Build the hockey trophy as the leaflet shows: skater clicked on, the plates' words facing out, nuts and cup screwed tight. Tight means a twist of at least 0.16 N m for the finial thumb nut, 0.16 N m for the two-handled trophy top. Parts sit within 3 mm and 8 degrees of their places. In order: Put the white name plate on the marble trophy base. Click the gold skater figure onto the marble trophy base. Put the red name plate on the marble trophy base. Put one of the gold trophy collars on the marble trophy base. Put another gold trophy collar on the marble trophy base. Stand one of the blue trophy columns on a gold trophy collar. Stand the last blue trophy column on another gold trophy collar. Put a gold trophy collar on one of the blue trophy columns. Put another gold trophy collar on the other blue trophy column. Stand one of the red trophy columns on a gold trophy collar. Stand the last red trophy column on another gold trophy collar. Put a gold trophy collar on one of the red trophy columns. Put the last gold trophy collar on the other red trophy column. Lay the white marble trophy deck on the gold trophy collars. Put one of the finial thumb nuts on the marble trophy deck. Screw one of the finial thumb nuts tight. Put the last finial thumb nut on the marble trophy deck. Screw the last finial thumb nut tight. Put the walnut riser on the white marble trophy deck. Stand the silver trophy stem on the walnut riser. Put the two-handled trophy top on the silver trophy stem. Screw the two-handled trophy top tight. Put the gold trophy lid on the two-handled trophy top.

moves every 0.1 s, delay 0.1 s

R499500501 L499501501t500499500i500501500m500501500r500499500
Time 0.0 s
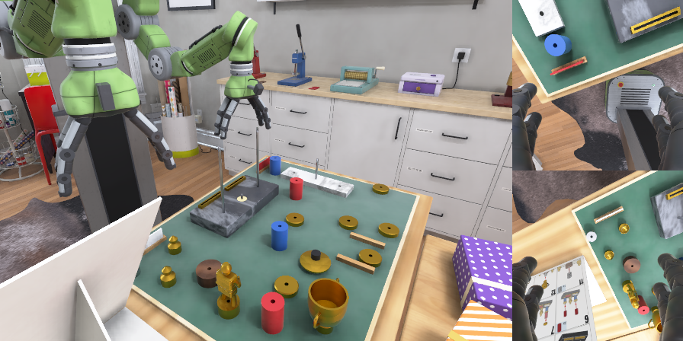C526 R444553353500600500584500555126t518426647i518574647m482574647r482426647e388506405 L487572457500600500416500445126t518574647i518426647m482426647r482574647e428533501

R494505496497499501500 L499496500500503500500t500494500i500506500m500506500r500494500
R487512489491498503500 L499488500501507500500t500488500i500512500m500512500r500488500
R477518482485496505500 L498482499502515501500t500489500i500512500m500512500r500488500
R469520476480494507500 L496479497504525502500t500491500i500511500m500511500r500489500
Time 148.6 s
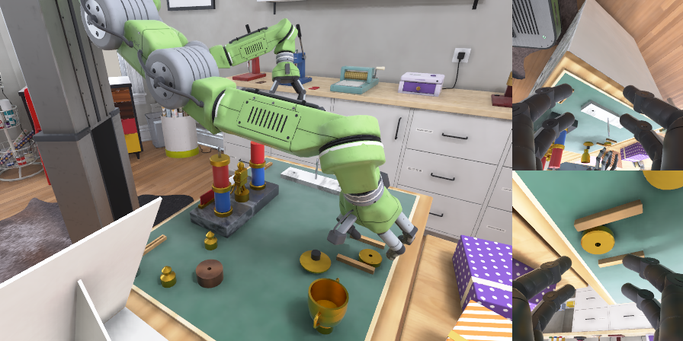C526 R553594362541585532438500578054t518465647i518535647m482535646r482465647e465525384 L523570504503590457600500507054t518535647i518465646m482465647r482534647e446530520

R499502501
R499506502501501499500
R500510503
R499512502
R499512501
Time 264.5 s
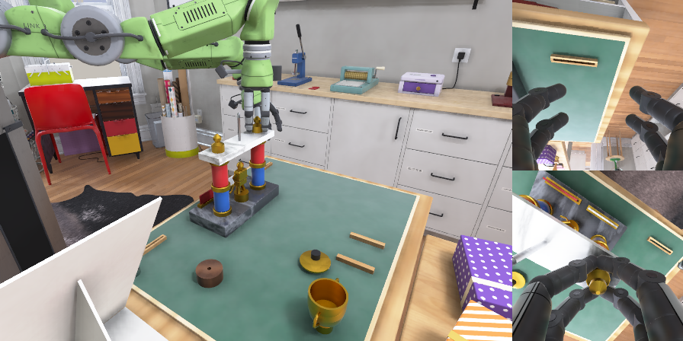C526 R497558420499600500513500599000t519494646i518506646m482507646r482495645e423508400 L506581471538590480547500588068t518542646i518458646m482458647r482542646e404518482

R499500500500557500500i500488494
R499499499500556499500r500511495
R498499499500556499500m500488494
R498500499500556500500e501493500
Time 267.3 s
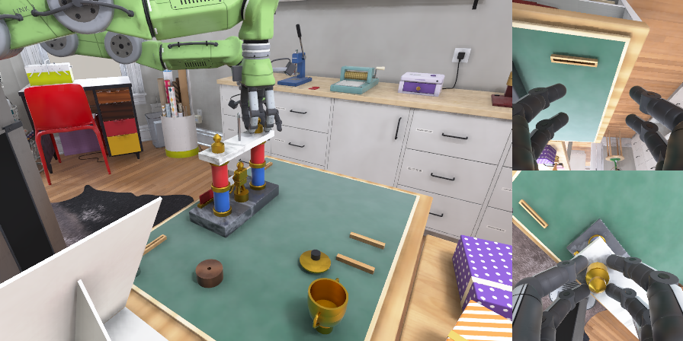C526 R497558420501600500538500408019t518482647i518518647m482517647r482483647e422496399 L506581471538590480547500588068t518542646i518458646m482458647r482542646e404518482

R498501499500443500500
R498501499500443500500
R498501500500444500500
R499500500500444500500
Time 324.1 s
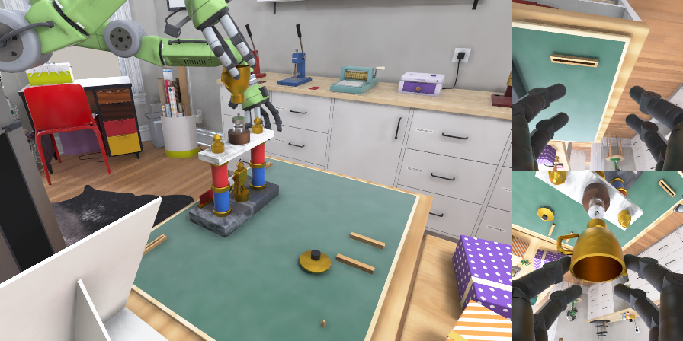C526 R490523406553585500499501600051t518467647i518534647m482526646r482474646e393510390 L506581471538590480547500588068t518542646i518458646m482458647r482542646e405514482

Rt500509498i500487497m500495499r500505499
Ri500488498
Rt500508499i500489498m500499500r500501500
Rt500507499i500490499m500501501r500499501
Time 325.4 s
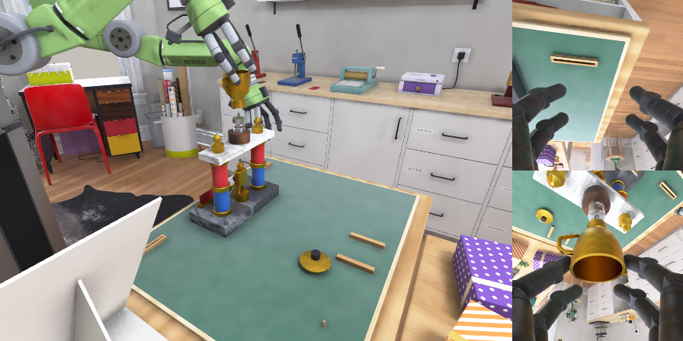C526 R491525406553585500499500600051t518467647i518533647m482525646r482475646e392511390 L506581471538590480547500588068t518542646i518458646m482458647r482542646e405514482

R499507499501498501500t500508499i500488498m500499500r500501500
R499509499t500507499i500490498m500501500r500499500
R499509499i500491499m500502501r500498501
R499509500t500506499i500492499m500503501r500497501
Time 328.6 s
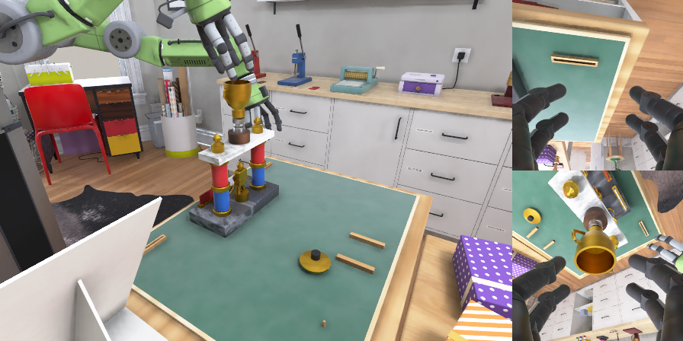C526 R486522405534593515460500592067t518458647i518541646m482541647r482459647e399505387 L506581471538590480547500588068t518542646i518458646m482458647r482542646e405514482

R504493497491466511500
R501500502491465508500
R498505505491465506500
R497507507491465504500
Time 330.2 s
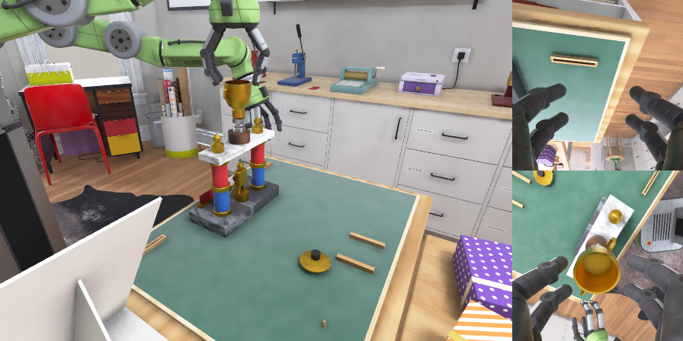C526 R487529406499600500400500507058t518463647i518537646m482536647r482464647e416494393 L506581471538590480547500588068t518542646i518458646m482458647r482542646e405515482

Rt500507498i500490498m500490498r500510498e501499500
R498501500500503499500t500515495i500478493m500478493r500522493e499494500 Le502499500
R498501500500514499500t500521493i500471489m500470489r500529489
R498500500500528500500t500519494i500474491m500474491r500526491
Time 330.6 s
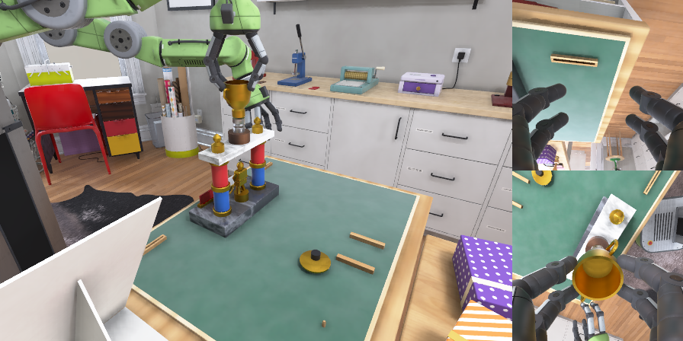C526 R487531406500600500400500509041t518472646i518528646m482528646r482472646e415494392 L506581471538590480547500588068t518542646i518458646m482458647r482542646e405514482

R499499500500541500500t500517495i500476492m500476492r500525492
R499499500500549500500t500516495i500478493m500478493r500523492
R498500500500553500500t500515496i500479494m500479494r500522494e500490500 Le502500500
R498500500500554500500t500514496i500480494m500480494r500521494e502496500
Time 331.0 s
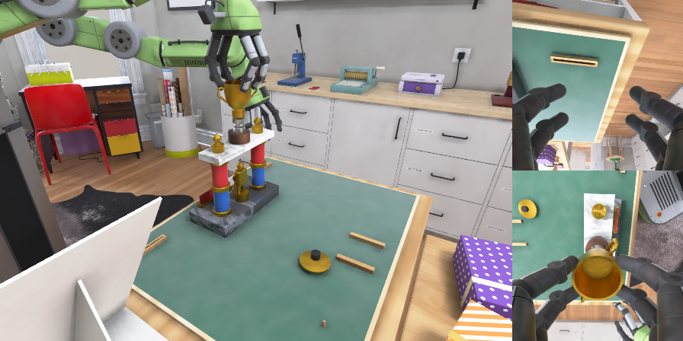C526 R487531406500600500421500561039t519473646i518527646m482527646r482473646e414489392 L506581471538590480547500588068t518542646i518458646m482458647r482542646e405515482

R498500500500554500500i500481494m500481494r500520494
R498500500500554500500t499513496e501496500
R498500500500553500500i500482495m500482495r500519495e502500500
R498500500500553500500t499512497e503501500 Le503497500
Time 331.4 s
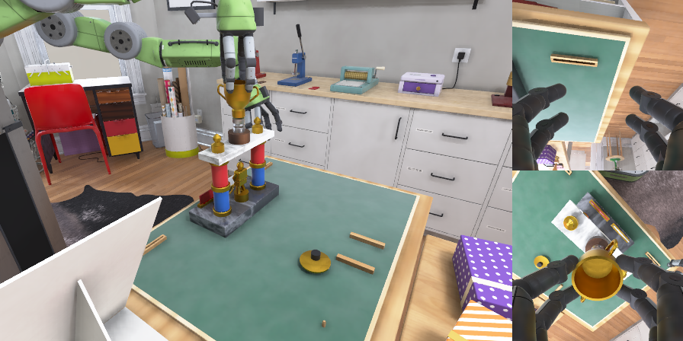C526 R487531406500600500491500600039t519473646i518527646m482527646r482473646e413488392 L506581471538590480547500588068t518542646i518458646m482458647r482542646e405515482

R498500500500554500500e503500500
R498500500500554500500r500519494e503499500
R498500500500554500500e503498500
R498500500500554500500e503498500
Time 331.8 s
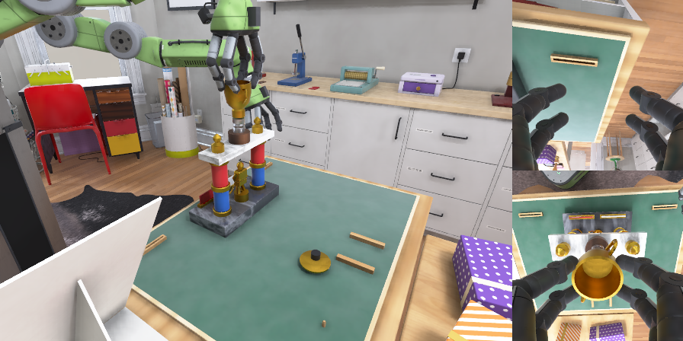C526 R487531406500600500566501575039t518472646i518527646m482527646r482473646e414489392 L506581471538590480547500588068t518542646i518458646m482458647r482542646e405515482

R498500500500554500500i500483496m500483496r500518495e502499500
R498500500500553499500e502500500
R498500500500554499500e502499500
R499500500500554500500t500511497i500484495m500483495r500517495e503498500
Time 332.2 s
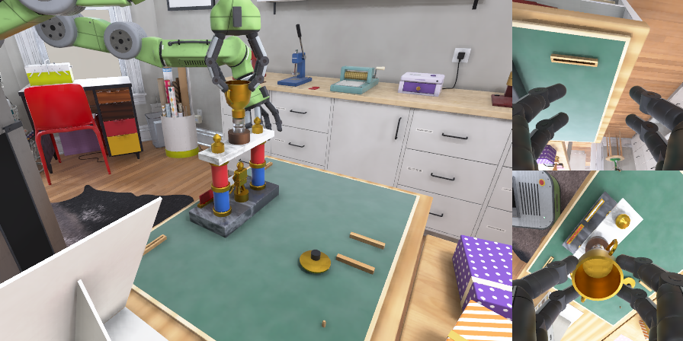C526 R487531406500600500600500503039t518472646i518527646m482527646r482473646e413489392 L506581471538590480547500588068t518542646i518458646m482458647r482542646e405515482

R499500500500553500500e503497500
R499500500500553500500t500510497m500484495r500516495e502498500
R499500500501554500500i500485496e502499500
R499500500501554500500
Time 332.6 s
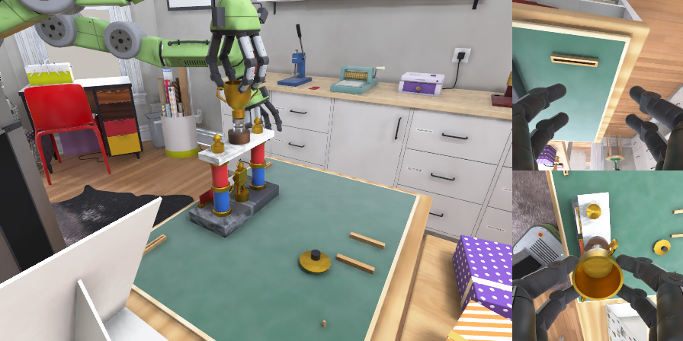C526 R487531406500600500571500430039t519473646i518528646m482527646r482473646e414488392 L506581471538590480547500588068t518542646i518458646m482458647r482542646e405515482

R499500500500554500500e500495500
R499500500500550500500e501497501
R499500500500531500500
Rt499511497i501484495m501483495r501517495
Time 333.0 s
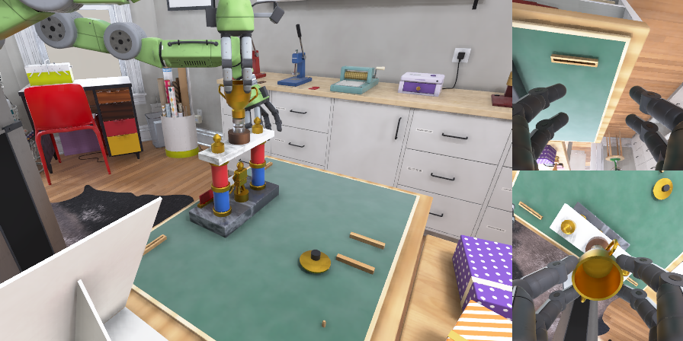C526 R487531406500600500499500400039t519472646i518528646m482527646r482473646e413487392 L506581471538590480547500588068t518542646i518458646m482458647r482542646e405515482

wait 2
Rt500506499i500492498m500491498r500509498
Rt501500500i500500501m500499500r500501500
Rt500499500i500501500m500501500r500499500
Rt500498500i500501500m500501500r500498500
Rt500498500i500502500m500502500r500498500
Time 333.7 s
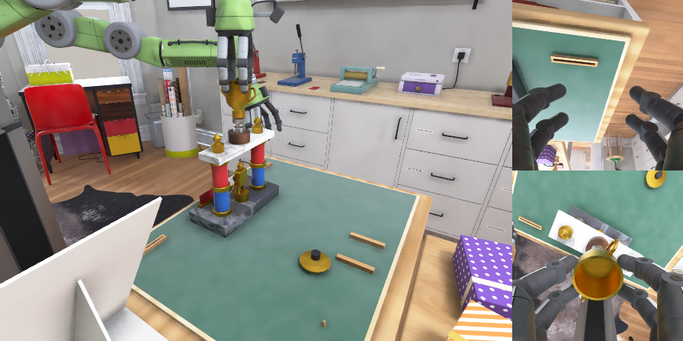C526 R487531406500600500490500400043t519471646i518530647m482529646r482471647e413487392 L506581471538590480547500588068t518542646i518458646m482458647r482542646e405515482

Rt500497500i500502500m500502500r500498500
Rt500492500i500509500m500509500r500492500
R498501500t500492500m500511500r500491500
Rm500508500r500493500
Rm500503500
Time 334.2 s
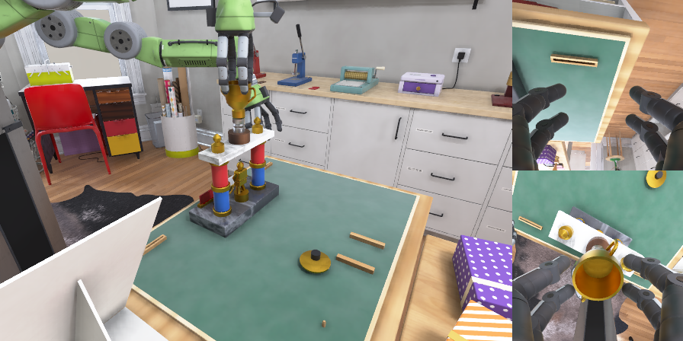C526 R487531406500600500490500400059t519463646i518537647m482538647r482463647e413487392 L506581471538590480547500588068t518542646i518458646m482458647r482542646e405515482

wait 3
R499500500
R499496500
R498490500500498500500
R498489499500490500500e504498501 Le502498500
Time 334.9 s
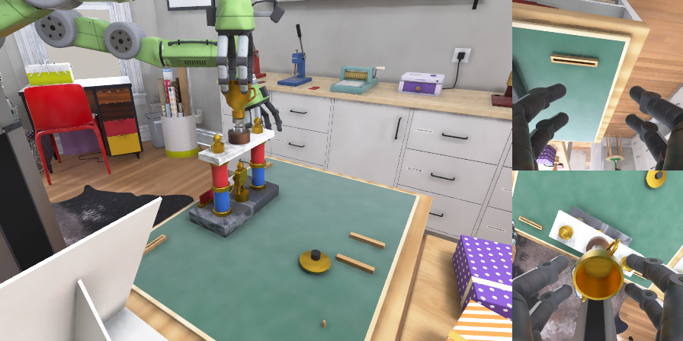C526 R488530406500600500490500400061t519461646i518539647m482539647r482462647e413486392 L506581471538590480547500588068t518542646i518458646m482458647r482542646e405515482

R498494500500478500500
R499499500500464500500
R499500500500453500500
R499501499500447500500
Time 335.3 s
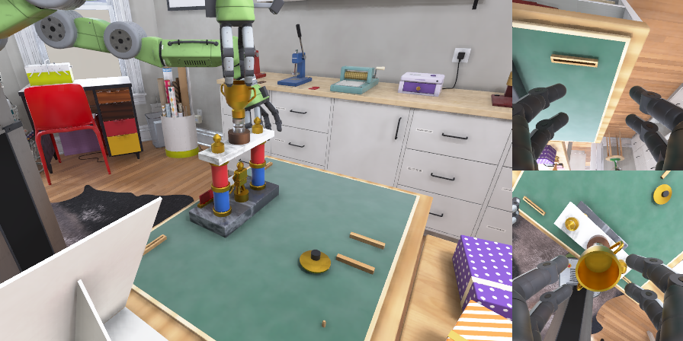C526 R487527406500600500523500403061t519461646i518539647m482539647r482462647e414487392 L506581471538590480547500588068t518542646i518458646m482458647r482542646e405515482

R499501499500444500500e502503500
R498501500500444500500
R498500500500444500500e503500500
R498501500500444500500e502498500
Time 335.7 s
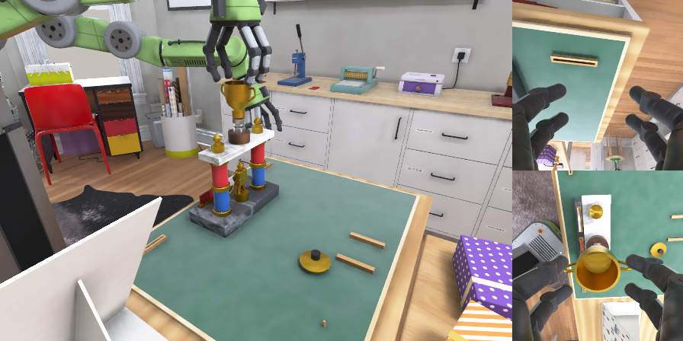C526 R487527406500600500587500451061t519461646i518539647m482539647r482462647e415489393 L506581471538590480547500588068t518542646i518458646m482458647r482542646e405514482

R499500500500444500500e502498500
R499501499500444500500e502499500
R499501499500444500500e502498500
R498500500500444500500e503498500
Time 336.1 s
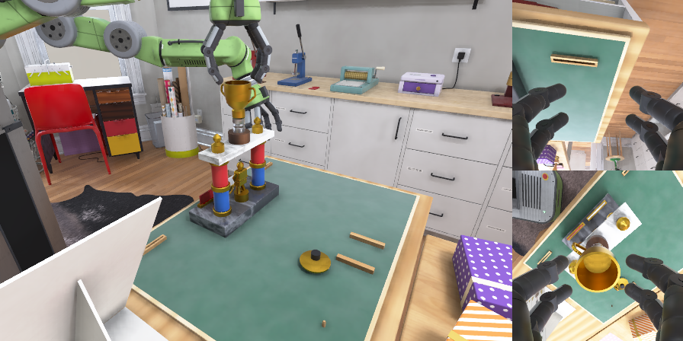C526 R488527406500600500594500533061t519461646i518539647m482539647r482462647e415489393 L506581471538590480547500588068t518542646i518458646m482458647r482542646e405514482

R498500500500444500500e502499500
R498501500500444500500e503498500
R498500499500444500500e503497500
R499500499500444500500e503498500
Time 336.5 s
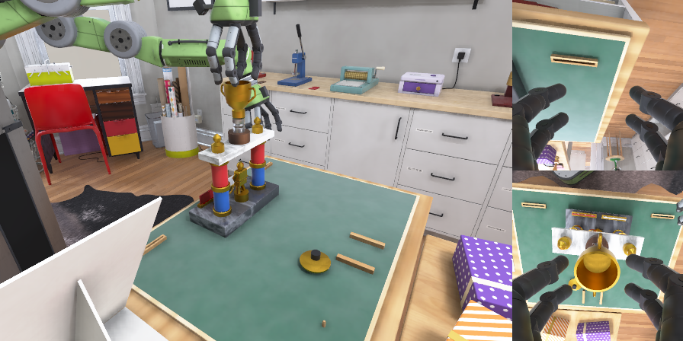C526 R487527406500600500537500593061t519461646i518539647m482539647r482462647e415489393 L506581471538590480547500588068t518542646i518458646m482458647r482542646e405514482

R499501500500444500500e503499500
R498501500500444500500e502499500
R498500500500444500500e502499500
R498500500500444500500e502499500
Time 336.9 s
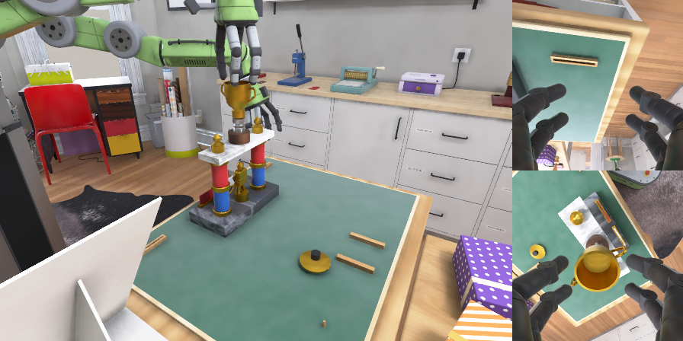C526 R487527406500600500454500589061t519461646i518539647m482539647r482462647e415489392 L506581471538590480547500588068t518542646i518458646m482458647r482542646e405514482

R499500499500444500500e502498500
R499500499500444499500e502498500
R499501500500444499500e502499500
R498501500500444500500e503499500
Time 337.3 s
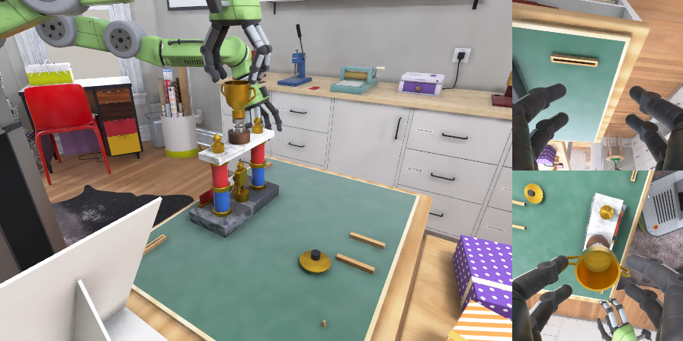C526 R488527406500600500403500524061t519461646i518539647m482539647r482462647e415489392 L506581471538590480547500588068t518542646i518458646m482458647r482542646e405514482

R498500500500444500500e502499500
R498500499500444500500
R499500499500444500500
R499501500500457499500
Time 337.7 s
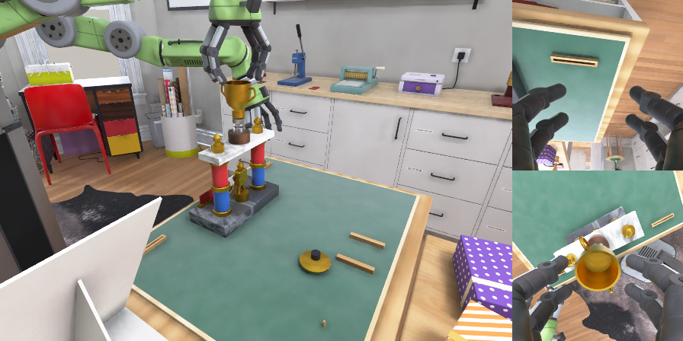C526 R487527406500600500418500443061t519461646i518539647m482539647r482462647e415490392 L506581471538590480547500588068t518542646i518458646m482458647r482542646e405514482

R499501500500479499500
hold
hold
R498507500t500503500i500497500m500497500r500503500
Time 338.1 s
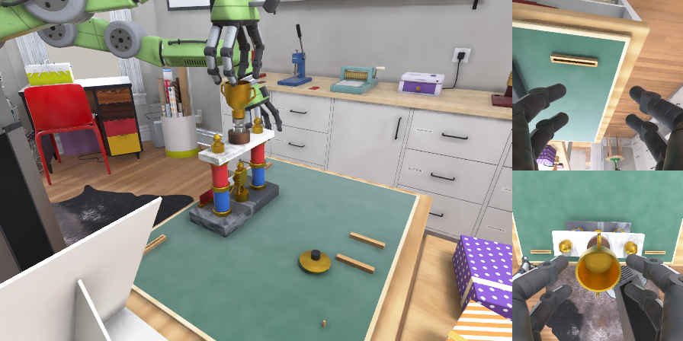C526 R488527406500600500447500415061t519461646i518539647m482539647r482462647e416492393 L506581471538590480547500588068t518542646i518458646m482458647r482542646e405514482

R498512500t500508500i500492500m500492500r500508500
R498511499t500512500i500488500m500488500r500512500
R499506499t500502500i500497500m500497500r500503500
Rt500510498i500485497m500485497r500515497
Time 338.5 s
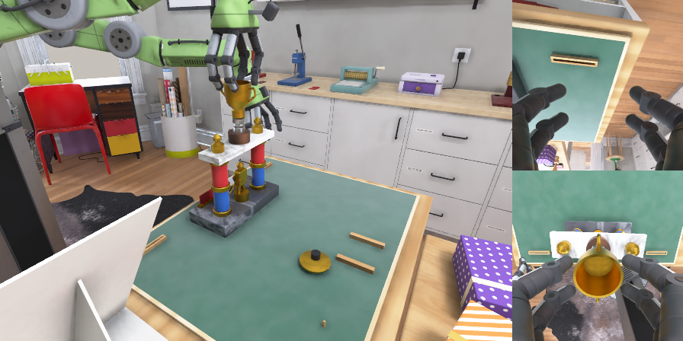C526 R487531406500600500446500416048t519469647i518532647m482533647r482468647e415495393 L506581471538590480547500588068t518542646i518458646m482458647r482542646e405514482

R498501500500503500500t500503500i500496500m500496500r500504500
R498500500500515500500t500505499i500492498m500492498r500508498
R498500500500529500500t499512497i500482495m500482495r500519495
R498501500500542500500t499518494i500473490m500473490r500527490
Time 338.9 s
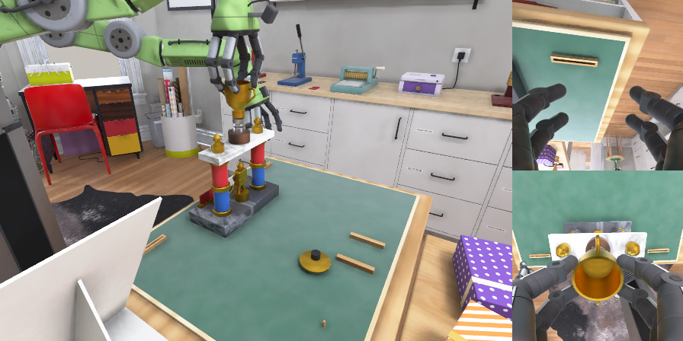C526 R487531406500600500438500421041t519472646i518528647m482529646r482472647e415495392 L506581471538590480547500588068t518542646i518458646m482458647r482542646e405514482

R499500500500552500500t500516495i500476492m500477492r500524492
R498500500500556500500t500513496i500479493m500479494r500521493
R498500500500557500500t500512496i500481494m500482494r500519494
R499500500500557500500t499511497i500483495m500483495r500518495e500491500
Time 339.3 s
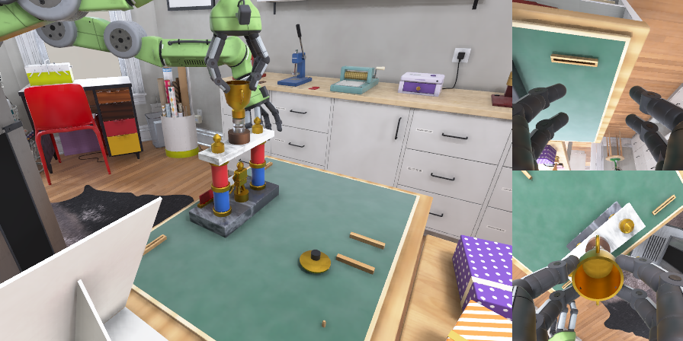C526 R487531406500600500401500483038t519473646i518527646m482527646r482473646e414490392 L506581471538590480547500588068t518542646i518458646m482458647r482542646e405514482

R499500500500557500500t499510497i500484495m500484495r500517495e501497500
R498500500500557500500m500485496r500516496e502500500
R499500500500557500500e502500501
R499500500500557500500i500485496e502498500
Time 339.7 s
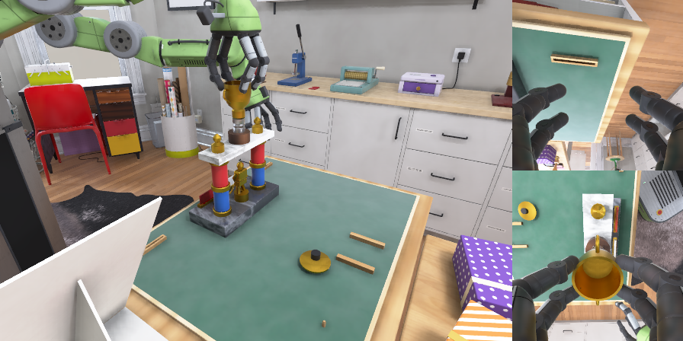C526 R487531406500600500423500564038t519473646i518527646m482527646r482473646e413489392 L506581471538590480547500588068t518542646i518458646m482458647r482542646e405514482

R498500500500557500500e502497500
R499500500500557500500e502498500
R499500500500557500500e502499500
R498500500500558500500e502499500
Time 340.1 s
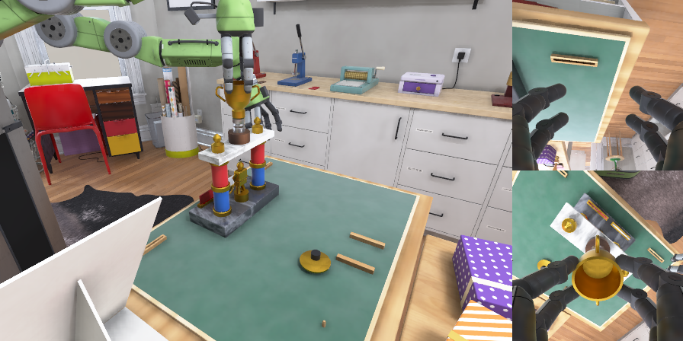C526 R487531406500600500499500600038t519473646i518527646m482527646r482473646e413488392 L506581471538590480547500588068t518542646i518458646m482458647r482542646e405514482

R499500500500558500500e502499500
R499500500501557500500e502498500
R498500500501557500500e502498500
R499500500500557500500e502498500
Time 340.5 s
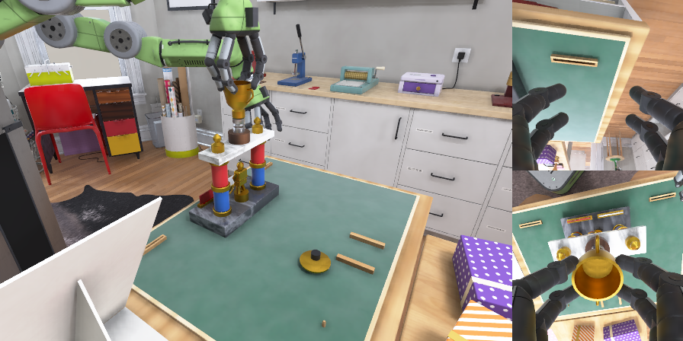C526 R487531406500600500576500565038t519473646i518527646m482527646r482473646e413488392 L506581471538590480547500588068t518542646i518458646m482458647r482542646e405514482

R499500500500557500500e502499500
R498500500500558500500e501500500
R498500500500558500500e502500500
R499500500500557500500e501498500
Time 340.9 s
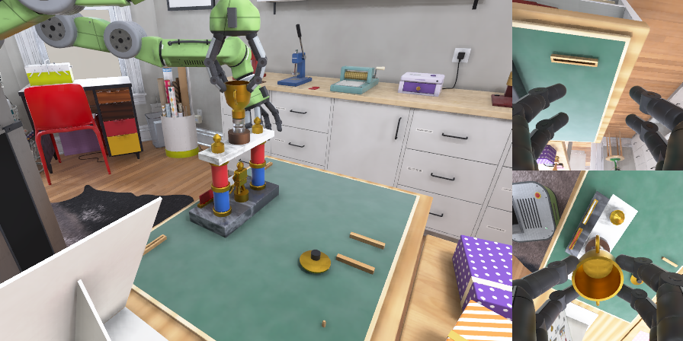C526 R487531406500600500599500483038t519473646i518527646m482527646r482473646e414489392 L506581471538590480547500588068t518542646i518458646m482458647r482542646e405515482

R498500500500557500500e501498500
R498500500500557499500e501499500
R499500500500557500500e501499500
R498500500500558500500e503497500
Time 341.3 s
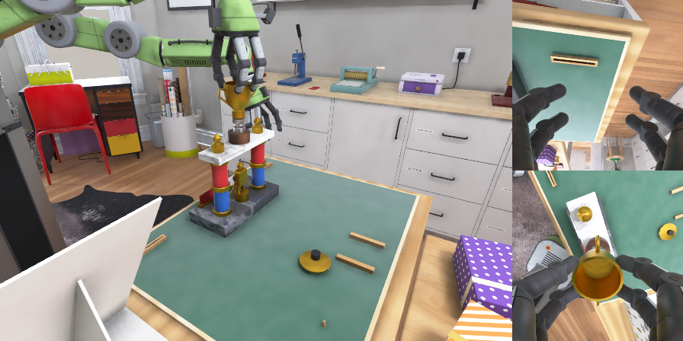C526 R487532406500600500552500414038t519473646i518527646m482527646r482473646e413488392 L506581471538590480547500588068t518542646i518458646m482458647r482542646e405514482

R498500500500554500500e503498500
R498500500500533500500
hold
hold
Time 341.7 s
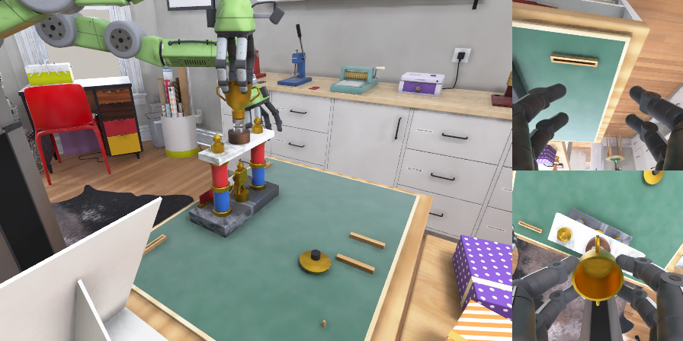C526 R487532406500600500482500402038t519473646i518527646m482527646r482473646e413488392 L506581471538590480547500588068t518542646i518458646m482458647r482542646e405514482

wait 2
Rt500507498i500488497m500489497r500512496
Rt500502499i500496499m500496499r500504499
Rt500499500i500501500m500501500r500499500
Rt500499500i500501500m500501500r500499500
Rt500498500i500502500m500502500r500498500
Rt500498500i500502500m500502500r500498500
Rt500494500i500506500m500506500r500494500
R499501500t500491500i500510500m500509500r500491500
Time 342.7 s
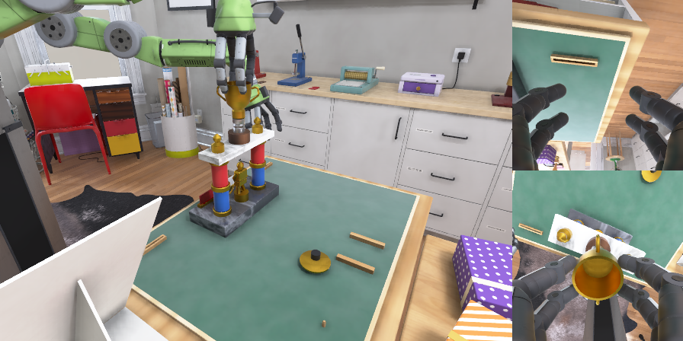C526 R487531406500600500481500402044t519470646i518530646m482530646r482470646e413488392 L506581471538590480547500588068t518542646i518458646m482458647r482542646e405514482

hold
Ri500505500
hold
hold
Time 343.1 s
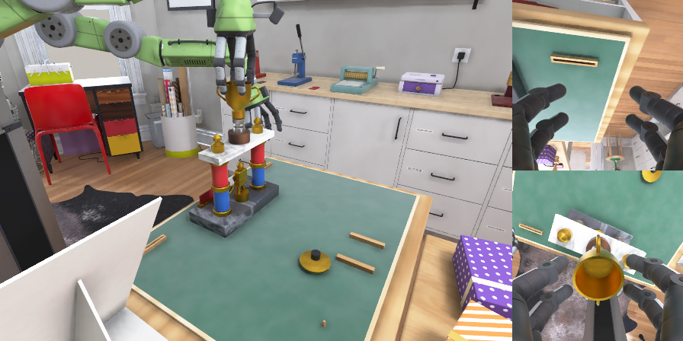C526 R487532406500600500481500402062t519461646i518539646m482539646r482462646e413488392 L506581471538590480547500588068t518542646i518458646m482458647r482542646e405514482

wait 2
R498498500
R498493500500499500500
R499488499500495500500
R499491499500484500500
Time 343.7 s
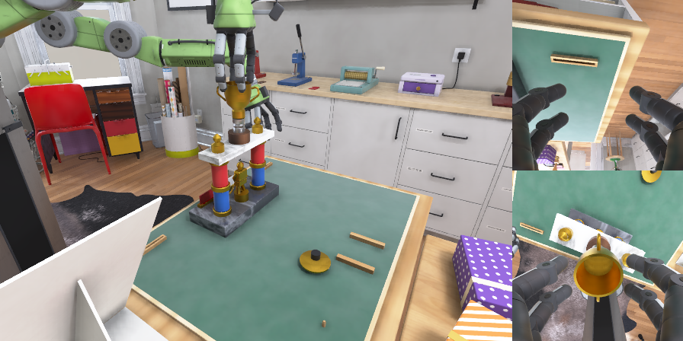C526 R487529406500600500483500401062t519461646i518539646m482539646r482461646e413487392 L506581471538590480547500588068t518542646i518458646m482458647r482542646e405514482

R498498500500472500500
R498501500500458500500
R499500499500448499500
R499501499500444500500
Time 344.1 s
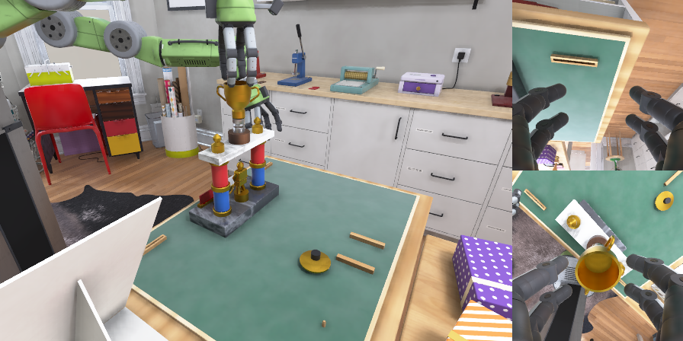C526 R487528406500600500533500406062t519461646i518539646m482539646r482461646e414487392 L506581471538590480547500588068t518542646i518458646m482458647r482542646e405514482

R498501500500443500500e504503500
R498500500500443500500e502499500
R499500500500443500500e502498500
R499500500500443500500
